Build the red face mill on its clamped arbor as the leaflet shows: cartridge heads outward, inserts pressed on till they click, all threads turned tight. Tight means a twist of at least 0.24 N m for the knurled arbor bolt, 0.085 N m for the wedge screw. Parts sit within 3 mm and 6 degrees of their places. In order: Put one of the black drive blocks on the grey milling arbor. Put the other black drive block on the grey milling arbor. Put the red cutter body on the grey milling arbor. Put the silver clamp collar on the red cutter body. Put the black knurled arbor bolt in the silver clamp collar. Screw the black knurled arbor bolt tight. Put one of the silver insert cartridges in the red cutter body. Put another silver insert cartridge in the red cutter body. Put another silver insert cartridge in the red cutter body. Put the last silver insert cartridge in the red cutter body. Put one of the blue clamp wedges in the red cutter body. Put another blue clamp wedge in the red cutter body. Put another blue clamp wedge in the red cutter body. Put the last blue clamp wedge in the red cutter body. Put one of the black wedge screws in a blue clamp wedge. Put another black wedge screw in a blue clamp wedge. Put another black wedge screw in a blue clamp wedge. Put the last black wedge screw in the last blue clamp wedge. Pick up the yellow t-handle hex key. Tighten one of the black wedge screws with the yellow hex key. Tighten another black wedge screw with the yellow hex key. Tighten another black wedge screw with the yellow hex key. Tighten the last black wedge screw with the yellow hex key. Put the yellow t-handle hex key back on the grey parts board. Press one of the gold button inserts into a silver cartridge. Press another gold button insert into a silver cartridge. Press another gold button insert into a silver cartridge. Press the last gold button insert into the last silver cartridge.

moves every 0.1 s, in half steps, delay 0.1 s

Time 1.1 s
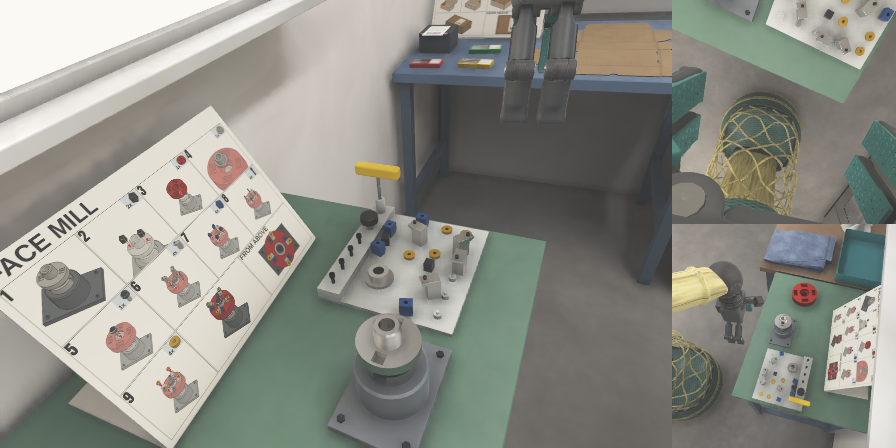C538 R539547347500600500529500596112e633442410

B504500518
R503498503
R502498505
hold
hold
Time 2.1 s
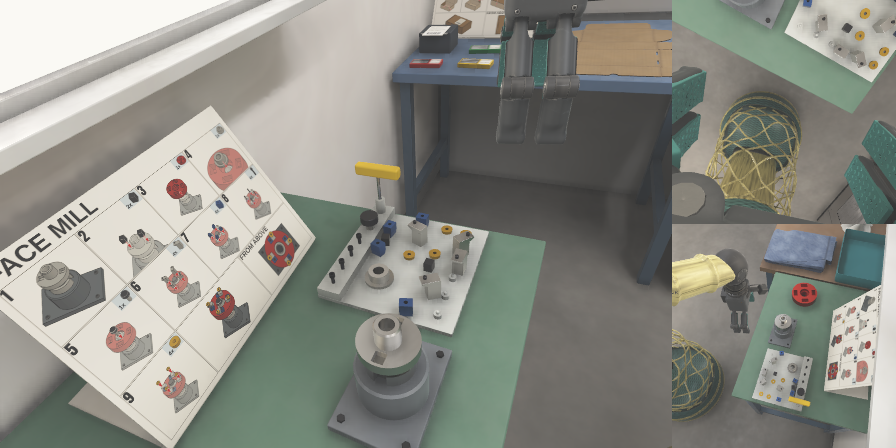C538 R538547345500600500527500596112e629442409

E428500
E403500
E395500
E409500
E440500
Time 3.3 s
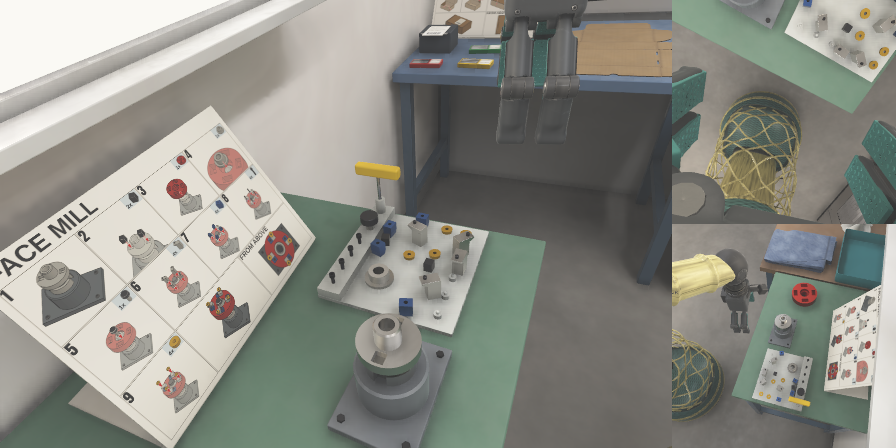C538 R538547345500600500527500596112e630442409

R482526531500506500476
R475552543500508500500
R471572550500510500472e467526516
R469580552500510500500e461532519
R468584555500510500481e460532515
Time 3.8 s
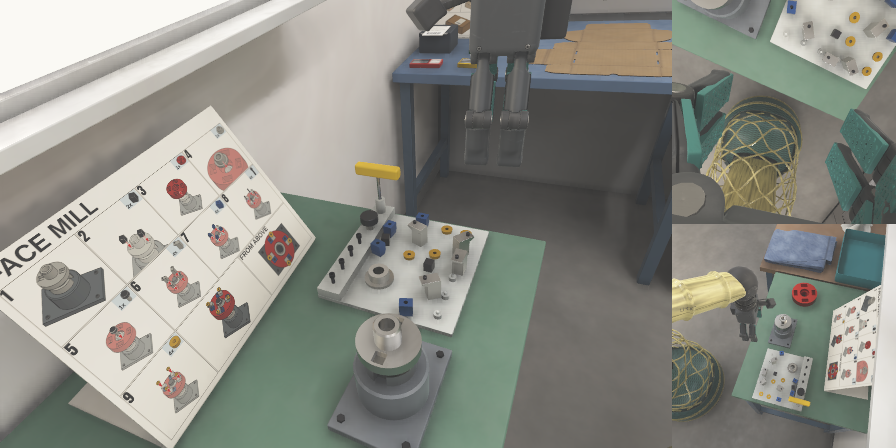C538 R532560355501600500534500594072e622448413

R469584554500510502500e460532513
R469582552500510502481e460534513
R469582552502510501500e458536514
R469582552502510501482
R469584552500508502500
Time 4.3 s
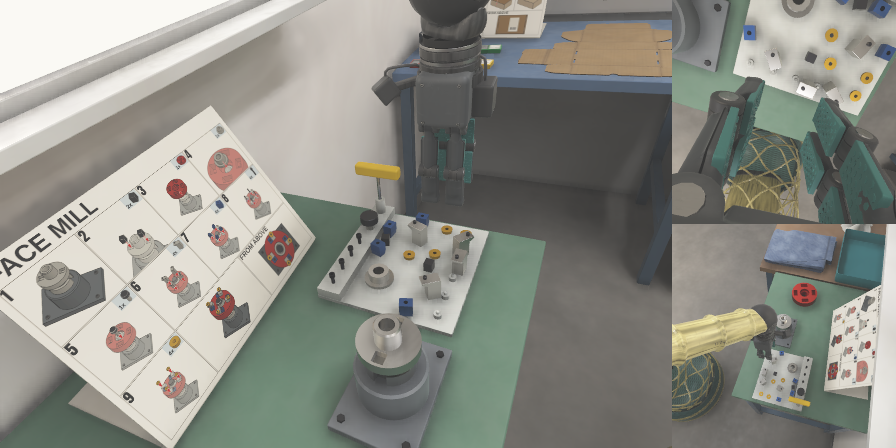C538 R522585372501600500543500590031e610458417

R470584548500508502491
R478586538500508502500e459546508
R485586526e460544505
R494570512500502500500e467534497
R499552502e474522494
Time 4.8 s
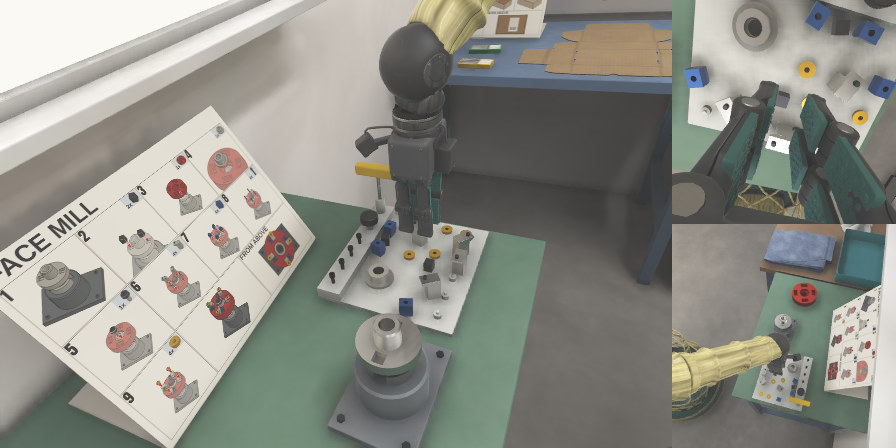C538 R517606381500600499548500588022e599470418

R501528498e487510495
Re497502497
hold
R500498500
hold
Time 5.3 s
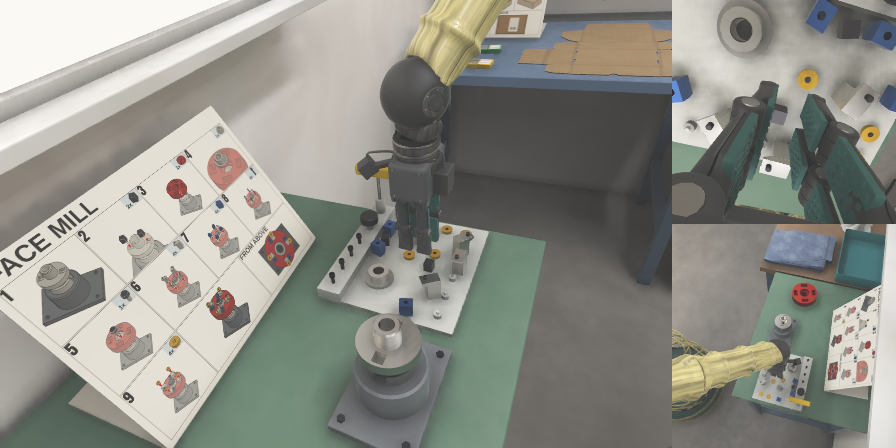C538 R517611381500600500548500588022e598472418

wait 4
R500498498
hold
hold
hold
R500526500500502500500
R500548500
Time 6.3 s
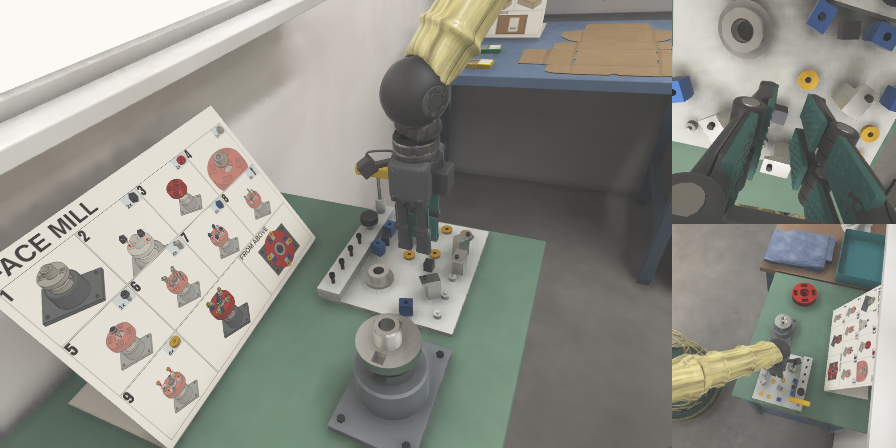C538 R517612380500600500548500588022e597473417

R498552500500502500500e474524494
R498538500e481520496
R502520500e489512498
Re498504500
hold
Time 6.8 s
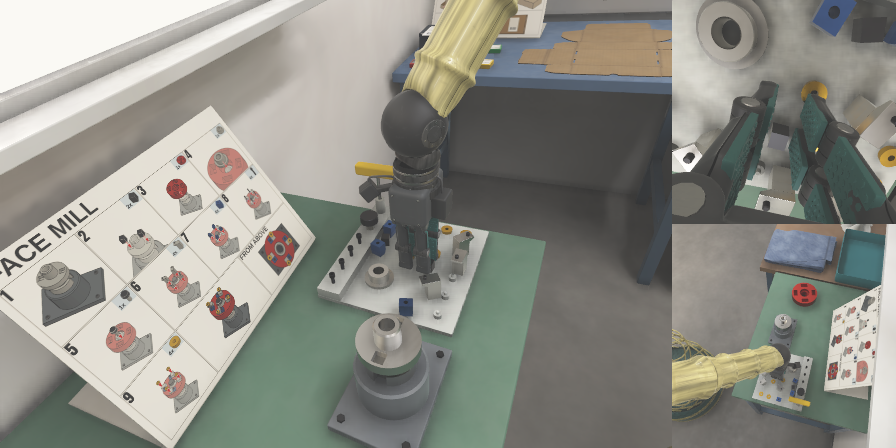C538 R517622381500600500550500587022e592477416

hold
R500498500500500500478
hold
hold
R500500498
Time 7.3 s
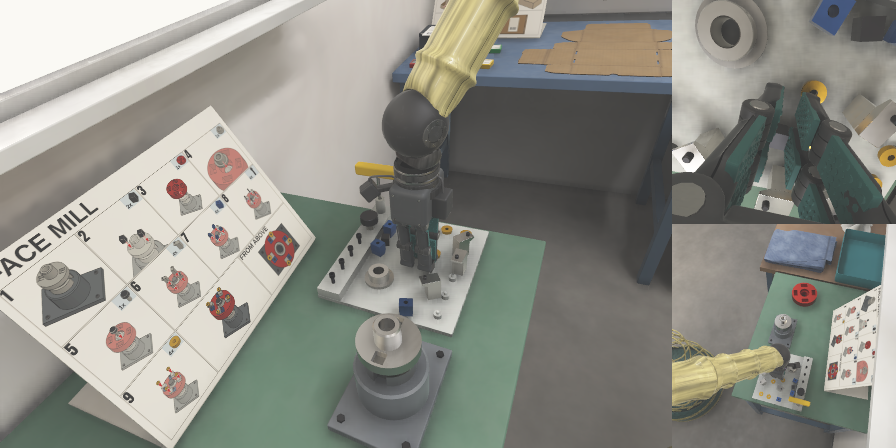C538 R517622380500600500550500587013e592477416

hold
hold
R500500500
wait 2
R500474500
R499446496502496501500
R492426475500482500500e526472504
R484422450500466500500e518484506
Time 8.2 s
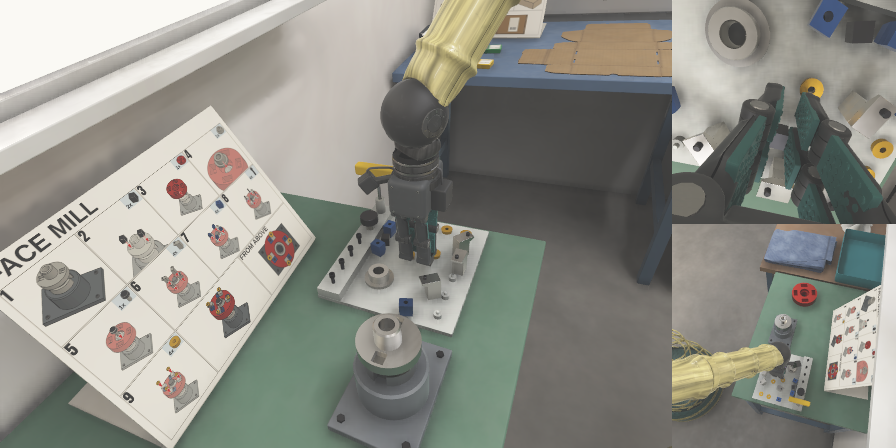C538 R517614380499600500547500588013e596472416

R473434428500448498500e499498496
R467446411500436500500e482510486
R467452401500432500500e475516481
R467454401500430500500e472520478
R467454403500430500500e469522474
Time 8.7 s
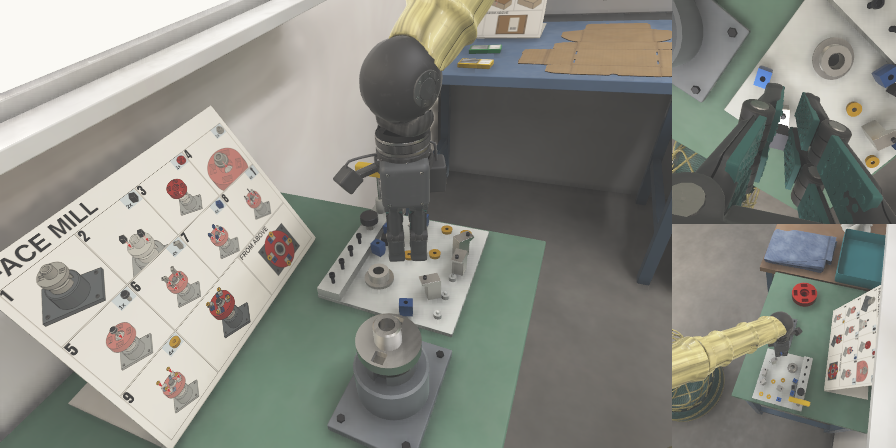C538 R509597358500600500495500600013e593474412

R467454403500430500500e469524472
R466456405500432500500
R468456405498432500500
R468456405498432500500
R468466407500432500500e461532456
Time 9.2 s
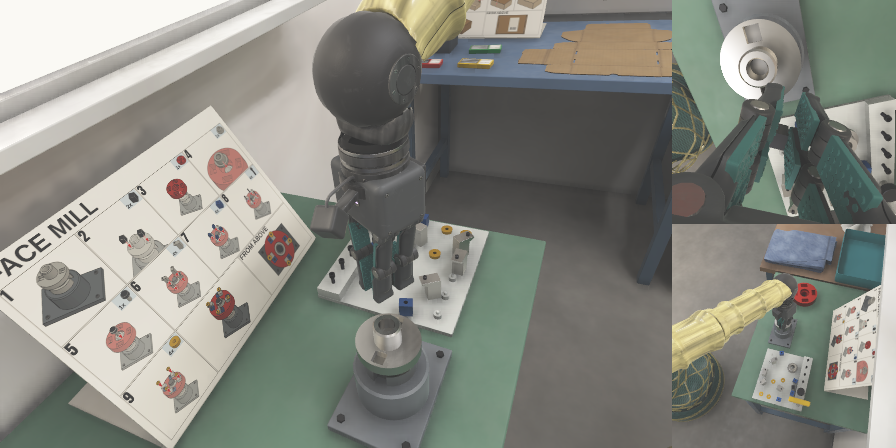C538 R499583329500600500429500571013e584480402

R474510424500446500500e458544462
R481554447500462500500e462548470
R492568473498480500500e472542484
R498556492499494502500e485526497
R502530500
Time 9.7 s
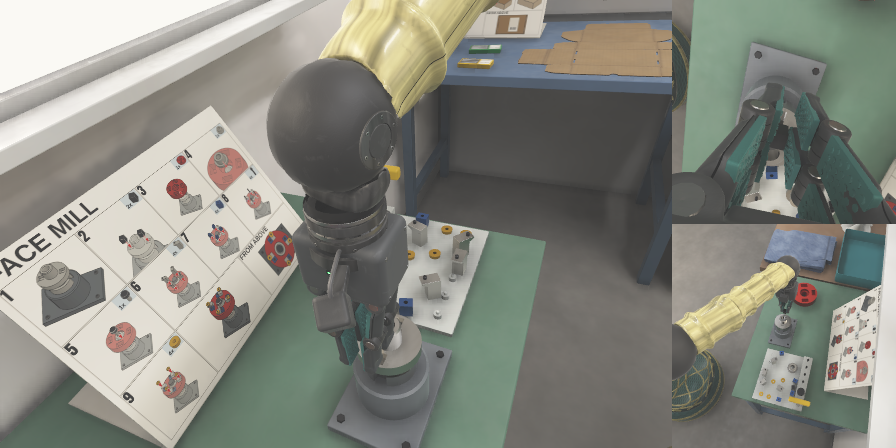C538 R495594316500600500411500545013e575491395

R500510502
hold
hold
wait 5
R502500500
R504502501
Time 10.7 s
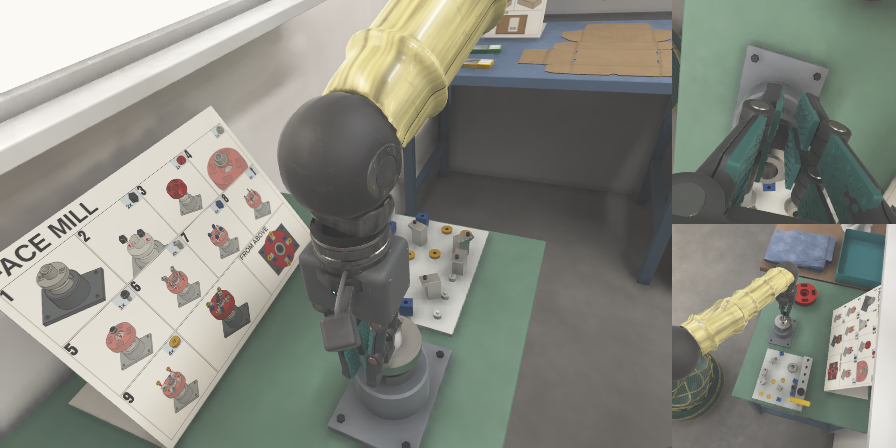C538 R495595316500600500411500546013e575491395

R503504503
R502508501
R502510500
R500512500
R500510500
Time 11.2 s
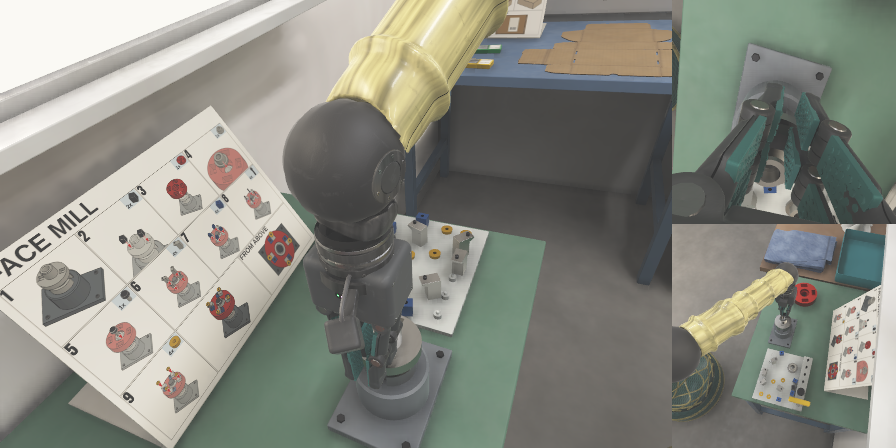C538 R496597317500600500411500546013e575492395

R500510500
R500508500
hold
hold
R500502500500498500510
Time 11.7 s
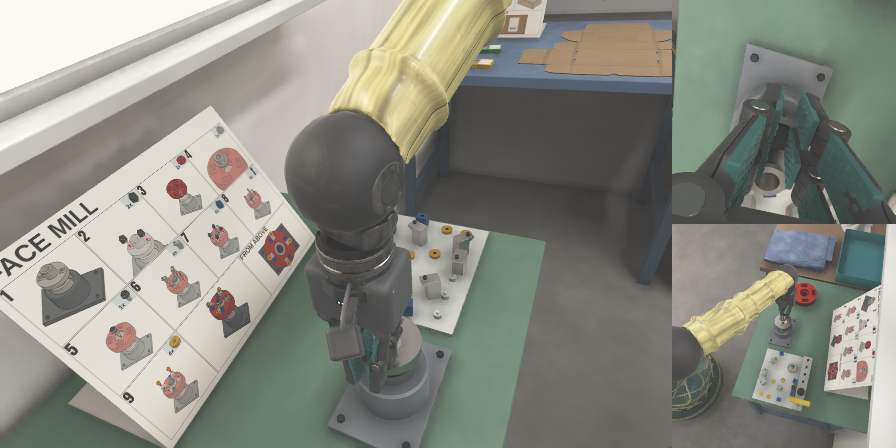C538 R496599317500600500411500546013e574493395

R500502500500498500507
R500502498500500500500
hold
hold
hold
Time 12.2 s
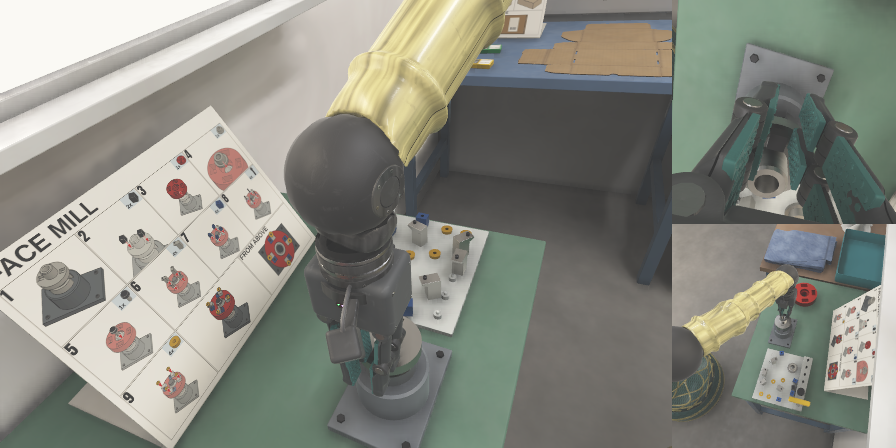C538 R496599317500600500411500545020e574493395

R502466500
R503434503500498500500e517472510
R507416521500490500500e525468529
R514426544500482500500e531472546
R523462571500470500500e533486570
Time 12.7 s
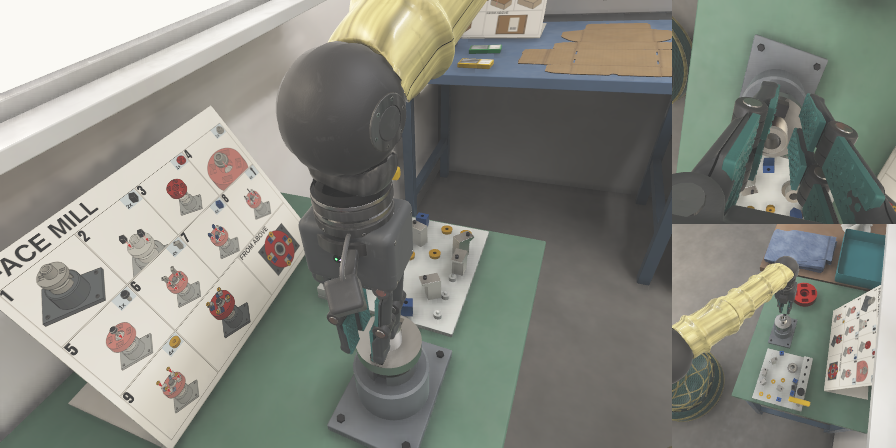C538 R498582323499600500407499536020e579486401

R530500592500460500500e533504589
R534520601500456498500e532516595
R534526601500454498500e534520593
R533524597501454498500e535522590
R533524599502454500508e539524588
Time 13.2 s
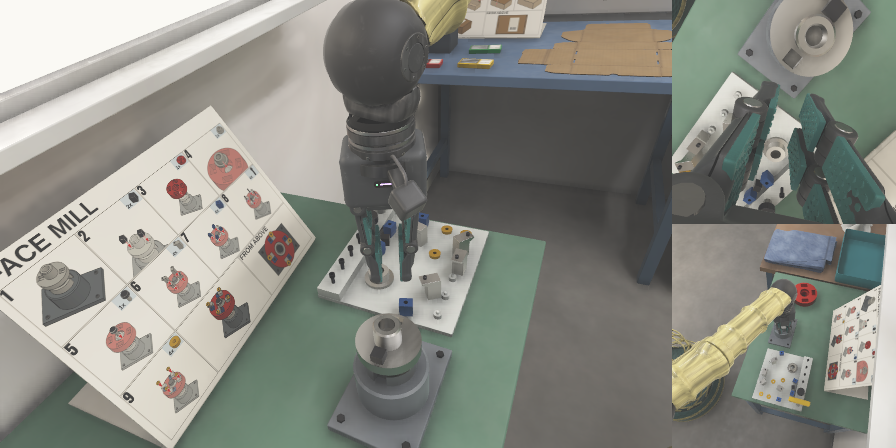C538 R506587348500600500400500498020e589490426

R531524600500456500500e544524584
R533526599500456498500e546528582
R534526601501456498500e547530579
R533524599502456500500e551530577
R533522597500456500500e554530574
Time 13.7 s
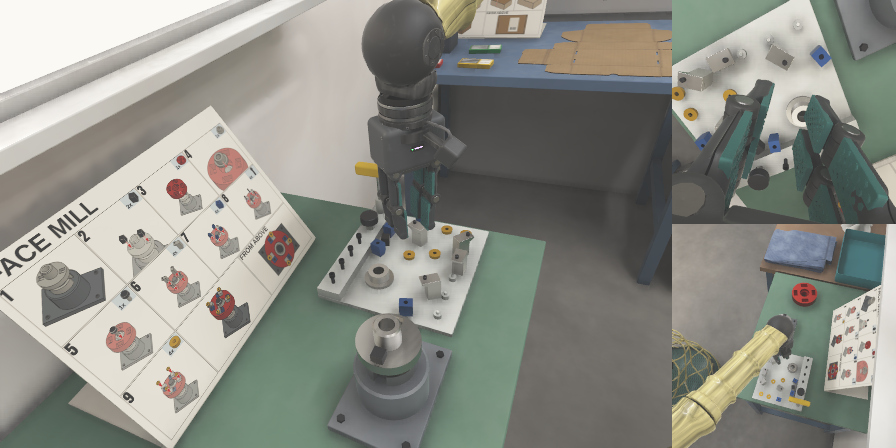C538 R514594376500600500410500457028e602497449

R532526595500456500500e553532568
R526546578502464500500e539536553
R519564557501474498500e521540536
R509564531501486498500e502534518
R502550510
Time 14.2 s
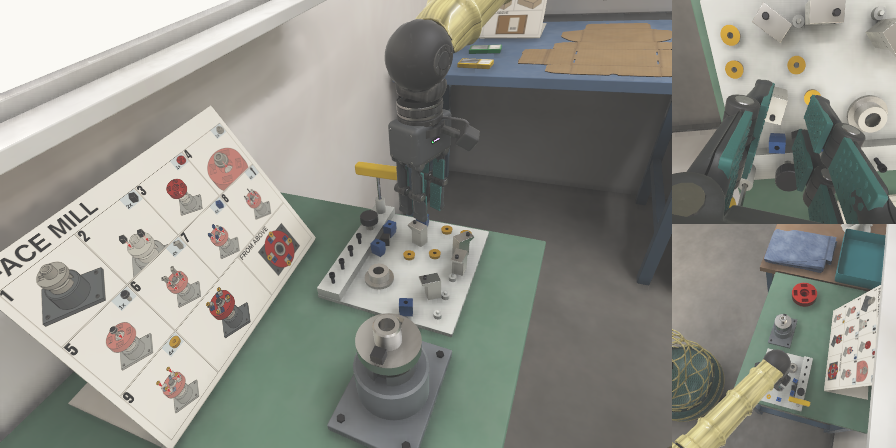C538 R520607395500600500426500432028e611507462

R501528498
hold
hold
hold
hold
hold
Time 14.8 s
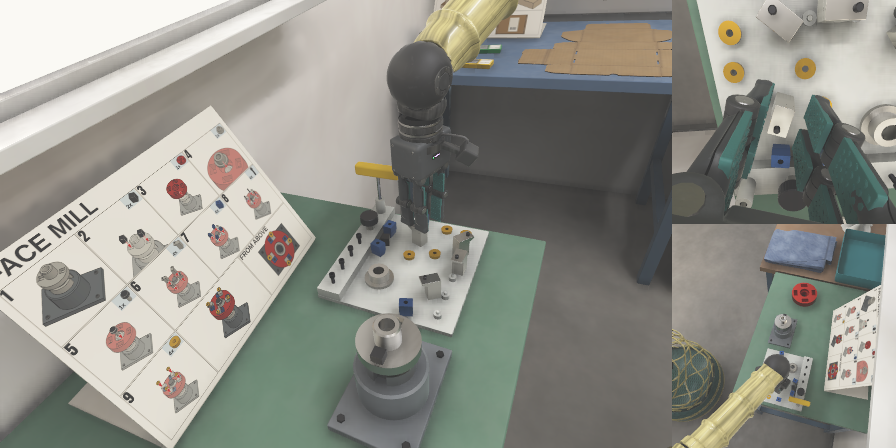C538 R520611395500600500426500433028e610508462

hold
R500516500
R500532500
R500534500
R500526500
R500512498
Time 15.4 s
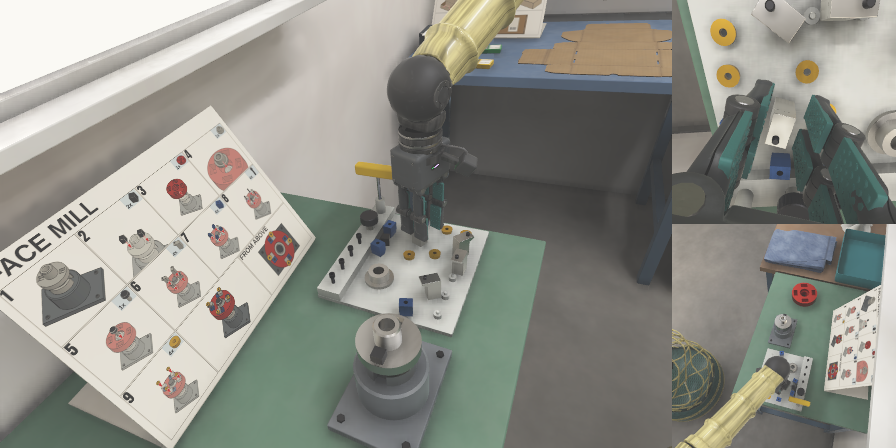C538 R520617395501600500426501433028e608511461

R500502498
hold
R500500500500500500472
hold
hold
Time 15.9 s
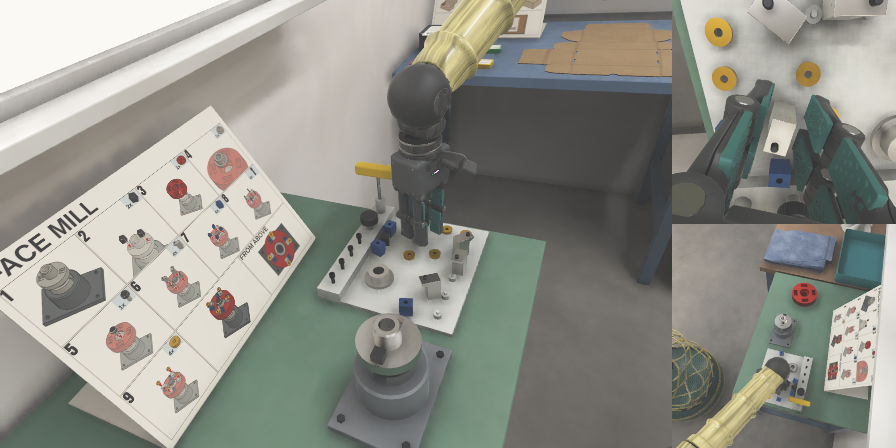C538 R520618395501600500426501433017e608511461

hold
hold
hold
R507476496e512496507
R515462494
R515484494
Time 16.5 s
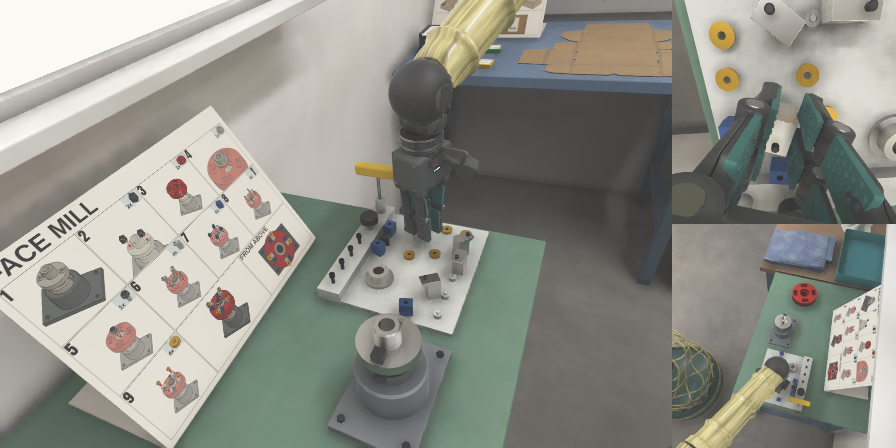C538 R522613394500600500426500433017e610510462

R509518496
R502524500
hold
R501498498
hold
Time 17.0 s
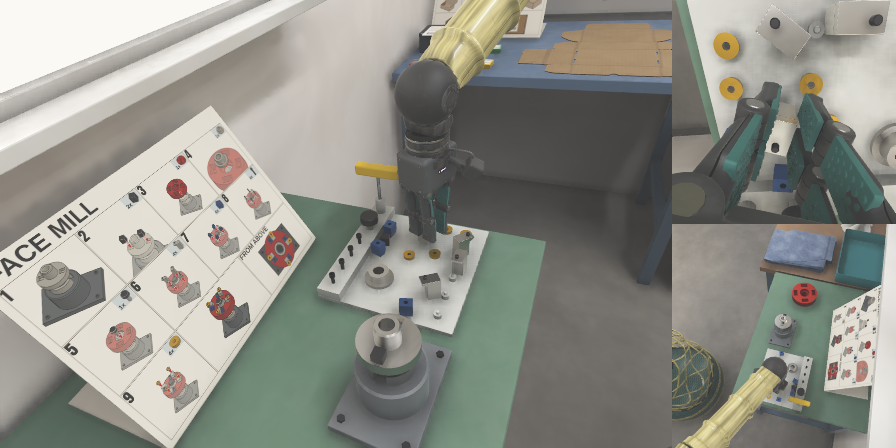C538 R523617394500600500426500433017e609510462

hold
hold
hold
R500500500
R500504500
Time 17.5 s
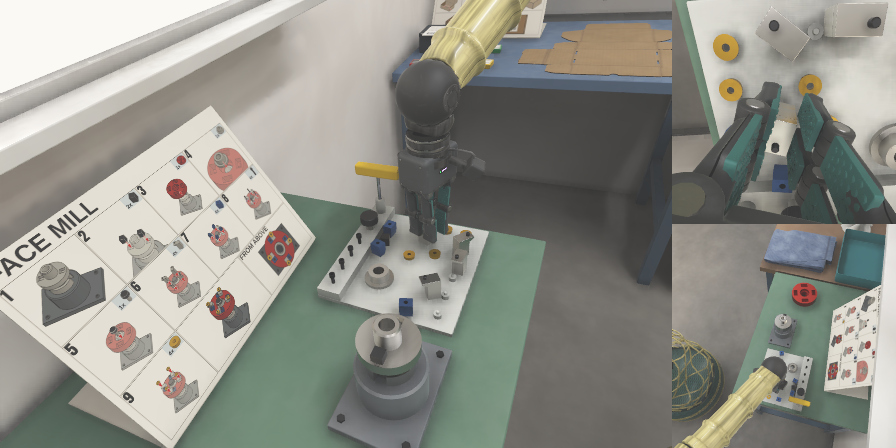C538 R523617394500600500426500433017e609510462

R500508500
R500506498
hold
R500498498
hold
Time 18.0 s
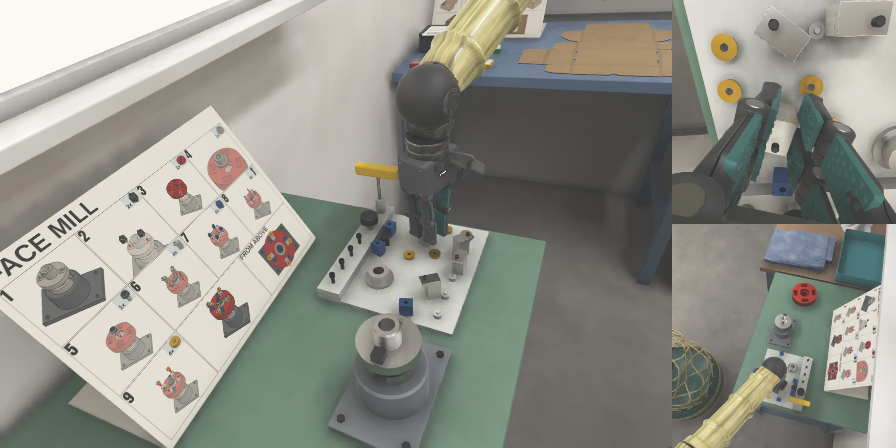C538 R523618394500600500426501433017e609511462

hold
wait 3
R500500500500500500510
hold
hold
hold
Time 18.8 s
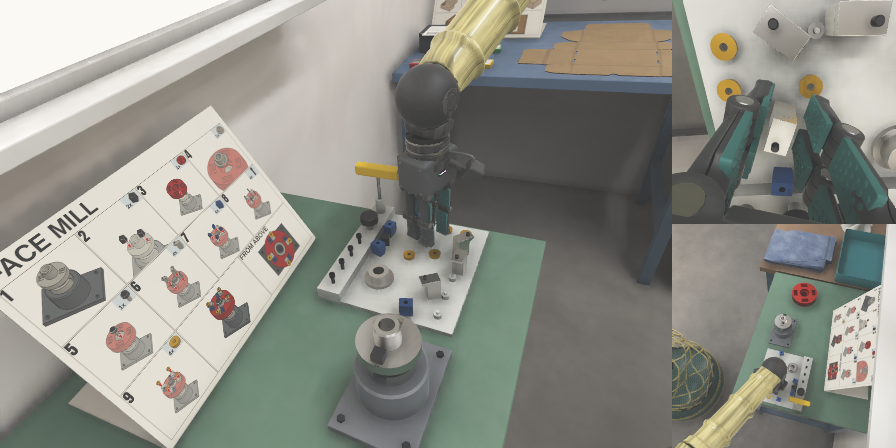C538 R523618394500600500426500433027e609511462

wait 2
R500472498
R497444497
R482428494500496502500e507474494
R461430491500494500494e492482485
R433452487500492498500e466492467
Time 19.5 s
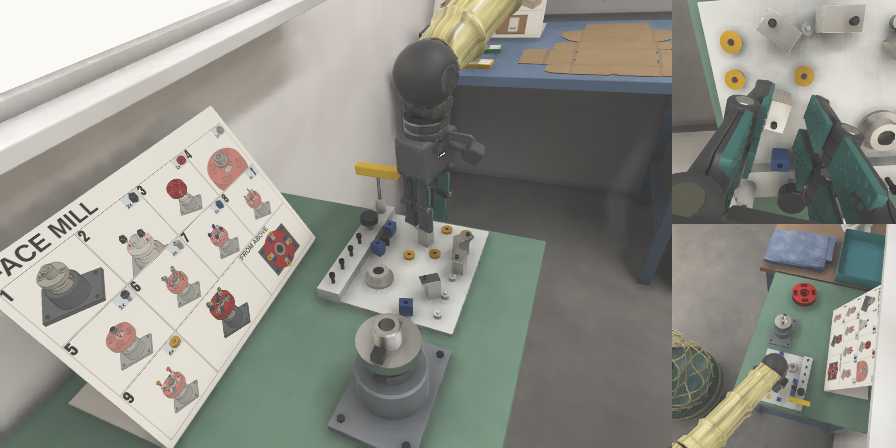C538 R520606393499600500427500431027e610505461

R418478482500490500500e449504456
R430514483500492500500e448518463
R450540487500494500500e454528472
R474552496e472528486
R492546500e487522497
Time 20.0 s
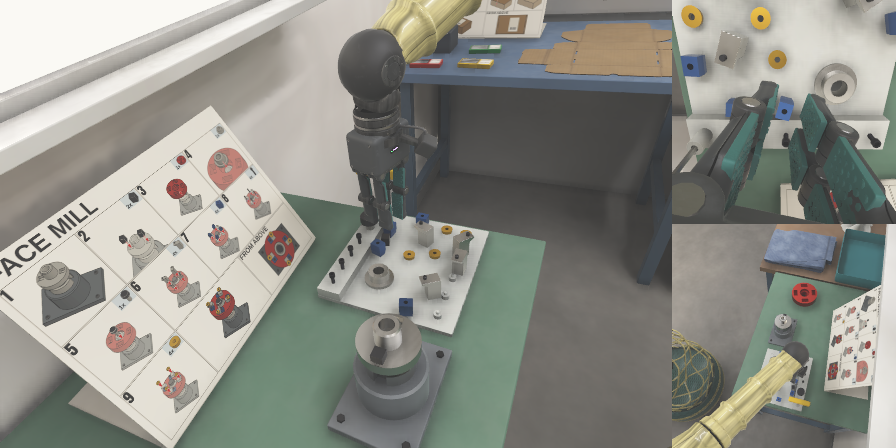C538 R503607389501600500432500426021e598510452

R500526500e499510502
R501506498500500502500e500504502
hold
hold
hold
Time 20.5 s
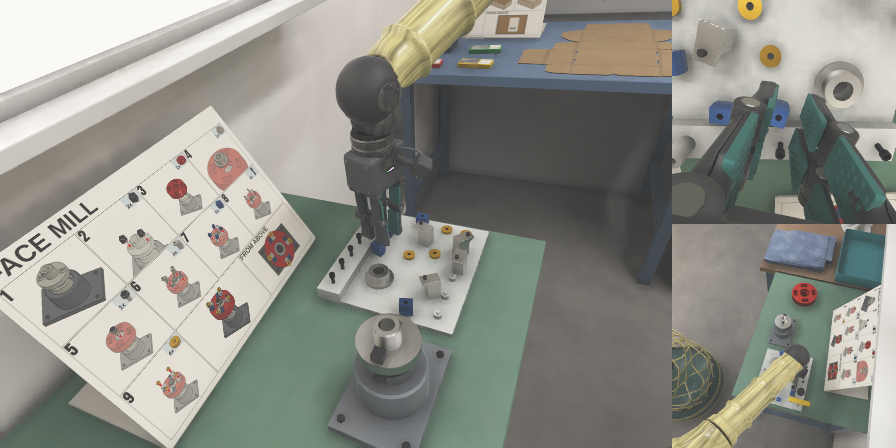C538 R503611389500600500432500426021e597512452

hold
hold
R500518500
R500534500
R500538500
R500528500
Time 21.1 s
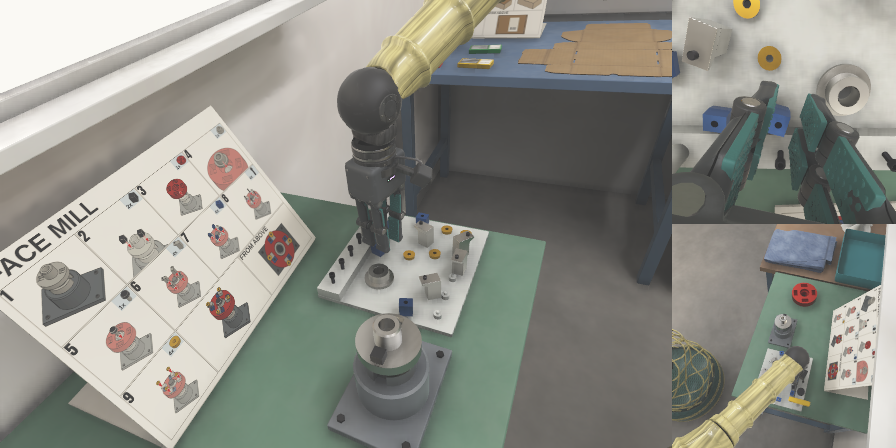C538 R503618389500600500432500426021e596514451

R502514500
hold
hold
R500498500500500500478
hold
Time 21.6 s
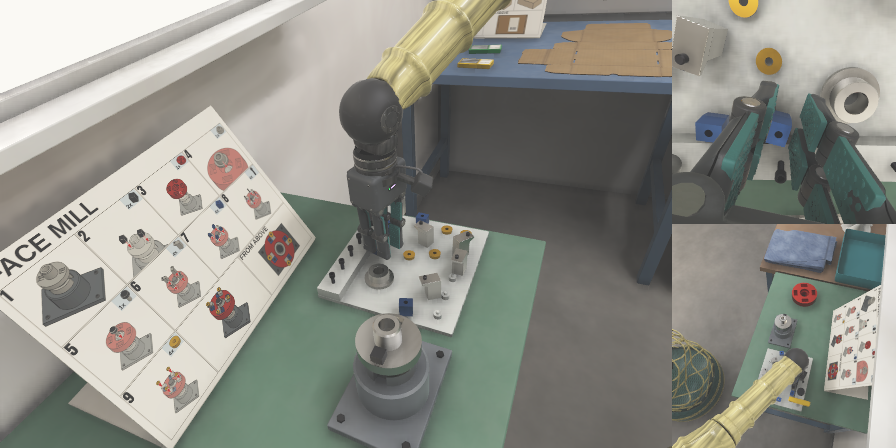C538 R503619389500600500432500426017e595515451

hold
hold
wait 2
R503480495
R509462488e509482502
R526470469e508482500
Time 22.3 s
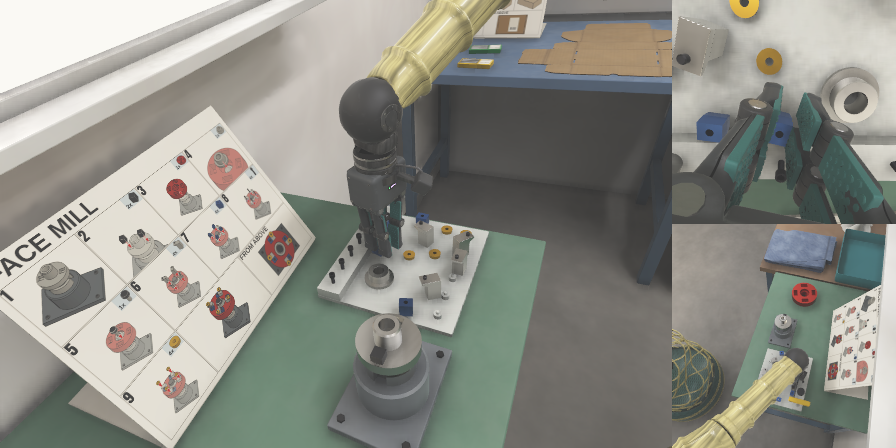C538 R503616389500600500432500426015e596513452

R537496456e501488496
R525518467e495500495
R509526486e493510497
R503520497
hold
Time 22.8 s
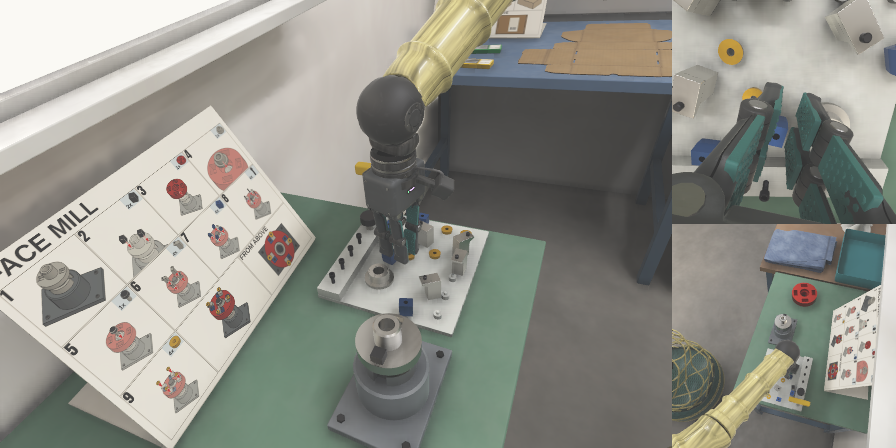C538 R509618382500600500432500426000e596513451

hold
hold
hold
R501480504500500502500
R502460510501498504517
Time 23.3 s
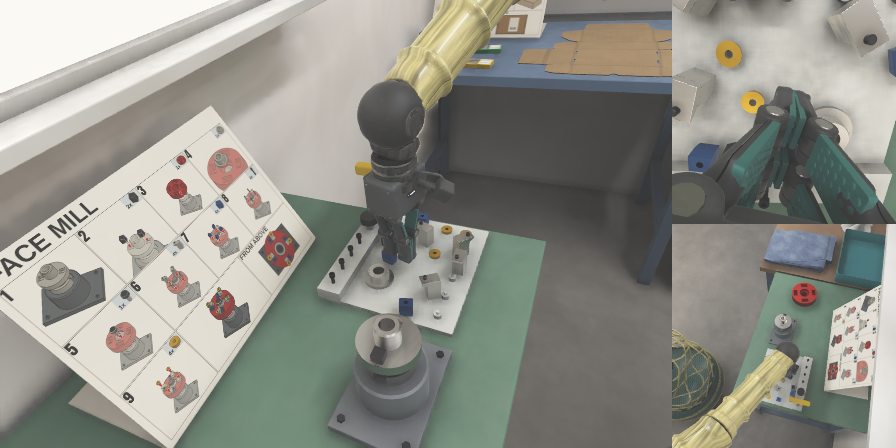C538 R509618382500600500432500426000e597512451

R504456526504494509500
R506470544506492515521e543482533
R510488553506492517500e548490540
R513498556508492517500e545492537
R515504546507496511500e535496529
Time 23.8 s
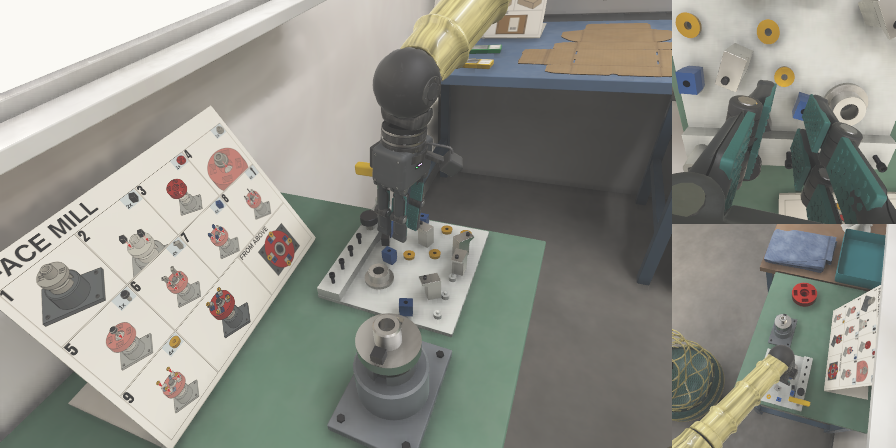C538 R511610394487599504438495422025e607507459

R514504532506500507500e525498519
R508504517503500503500e514498509
Re505500503
hold
hold
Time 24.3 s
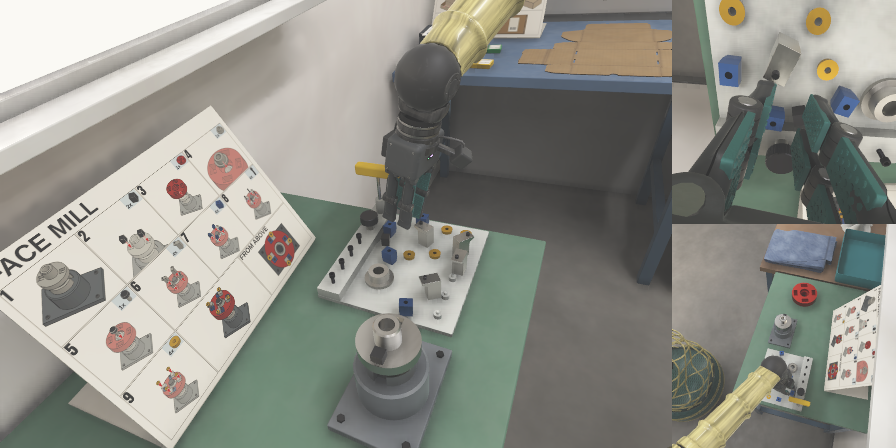C538 R513611398483598506438495422025e611507462

hold
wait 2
R497510505
R496520511
R496530509
R495532505
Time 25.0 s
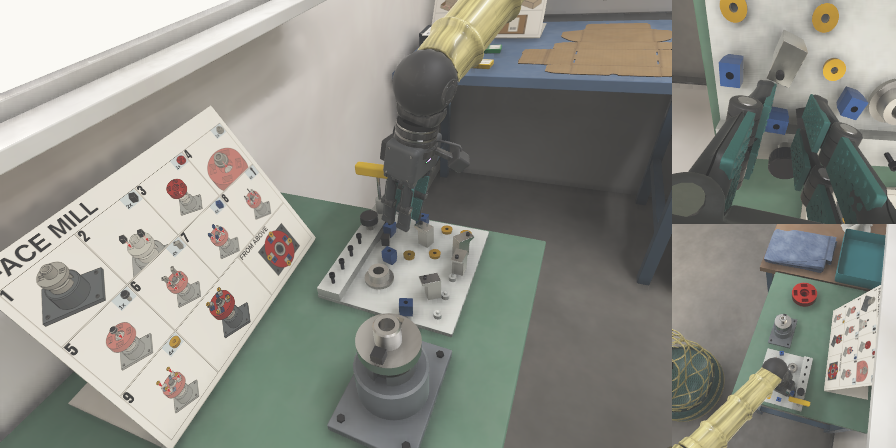C538 R512616400484598507438495422025e610508462

R494528501
R496522499
R498514500
hold
hold
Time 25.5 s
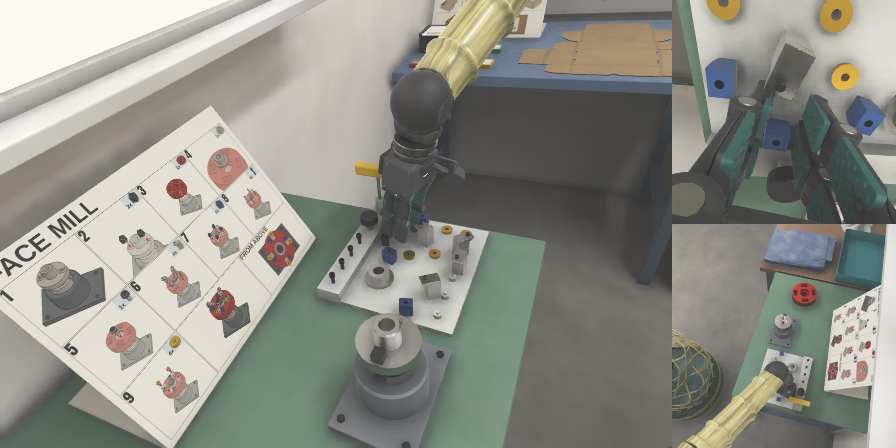C538 R512620400483598506438495422025e608510461

R500500500500500500475
hold
hold
hold
hold
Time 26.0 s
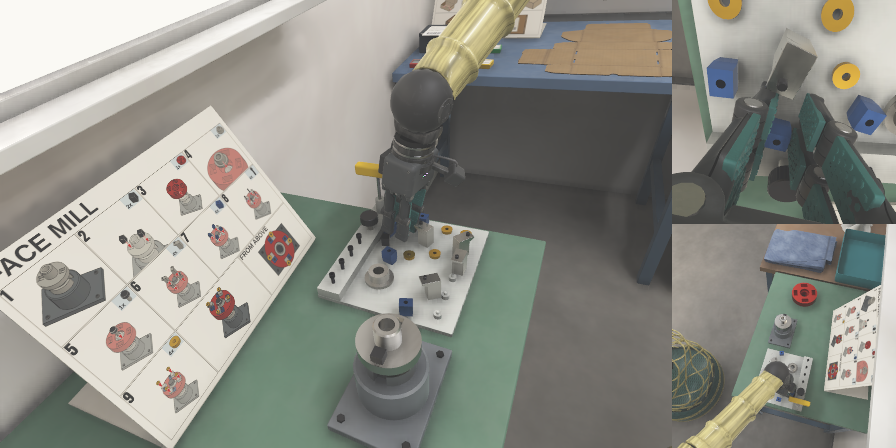C538 R512620400483598507438495422019e608510461

hold
R502490500e505502505
R503478497e510496506
R505466497e511486504
R505458495e513480501
R505452495e515478501
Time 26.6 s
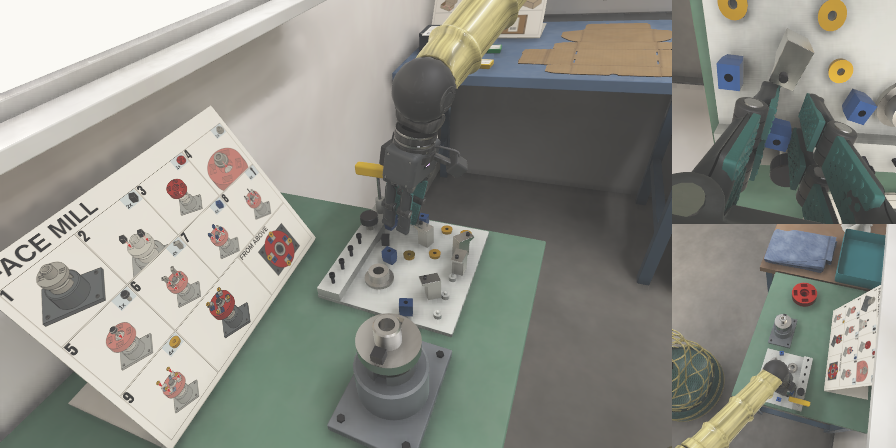C538 R513613400483598506438495422019e611508462

R504452493502496500500e512478499
R509466467501482498500e498482490
R516486437503468497500e483488481
R521506415505460497500e471494474
R523522413505458497500e465502471
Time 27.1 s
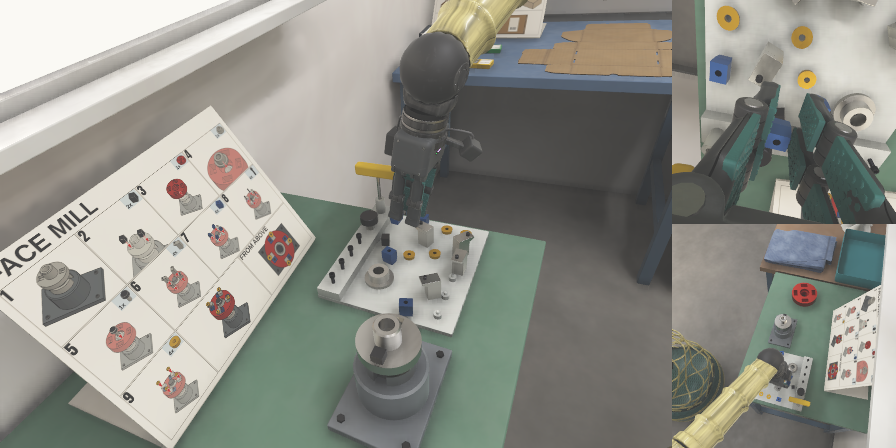C538 R516607388484599506456498410019e609504459

R519538430504464499500e466512477
R513548452502476500500
R507546476500488500500
R503534493
R502518500
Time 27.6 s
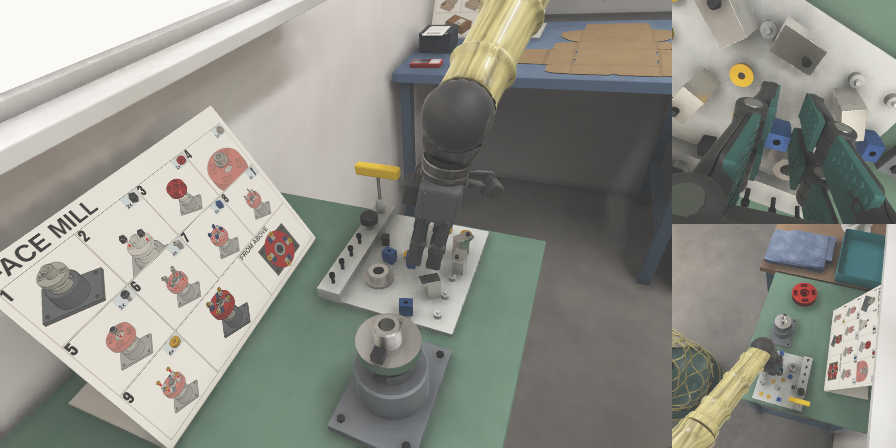C538 R519619377483598505474500403019e602507454

hold
hold
hold
R500500500
R500504500
R500506498
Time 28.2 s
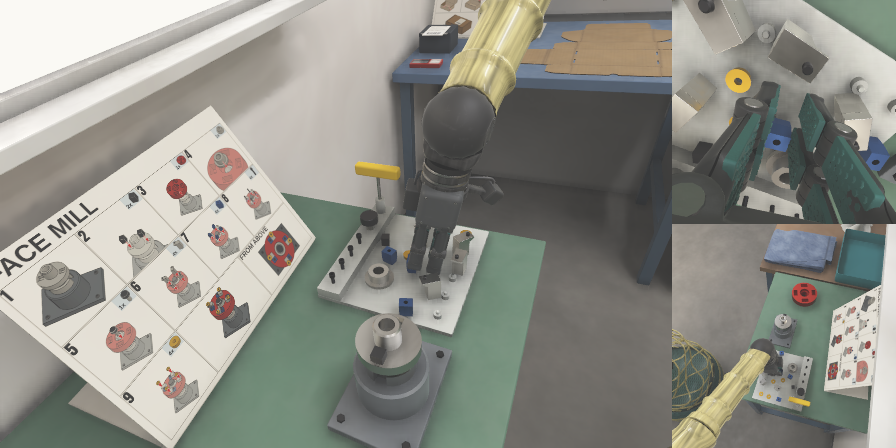C538 R519619377483598505474500403019e601508454

R500508498
R500506500
R500500500
hold
hold
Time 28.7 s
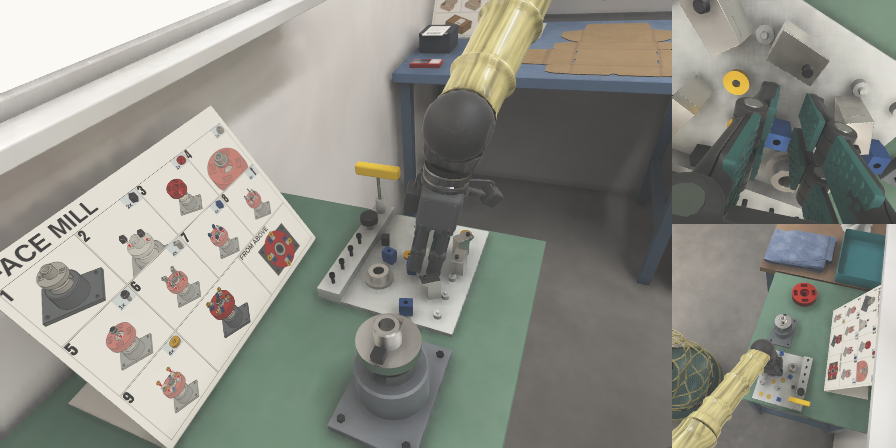C538 R519620377483598505474500403019e601508454

hold
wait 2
R500500500500500500510
R500500500500500500505
hold
hold
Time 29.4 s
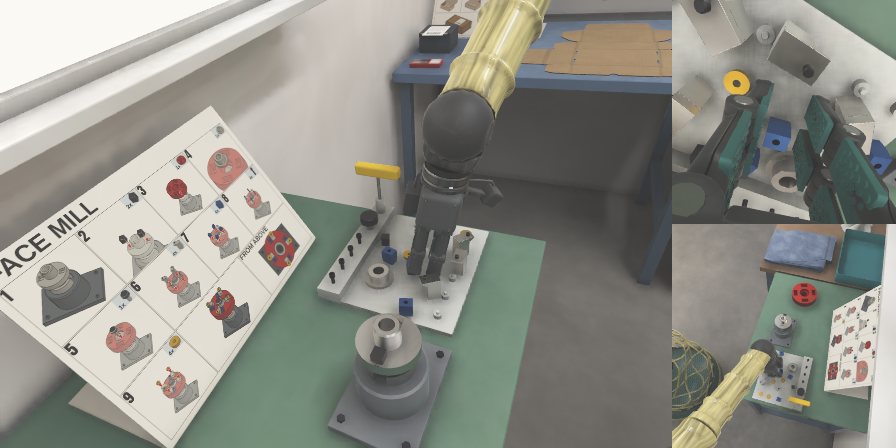C538 R519620377483598504474500403026e601508454

hold
hold
R499470502500500498500
R494444512499498496500
R482444537498494490500e523494517
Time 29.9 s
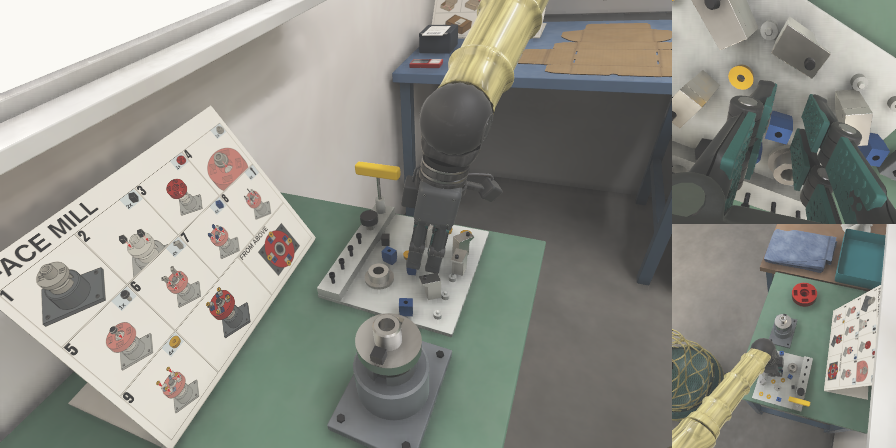C538 R518612379485599504476500403024e603505454

R468462565496492484500e518516525
R461478581495492481500e509524521
R462486576495492481500e501522512
R476506549497494486500e493522504
R488524521e490522500
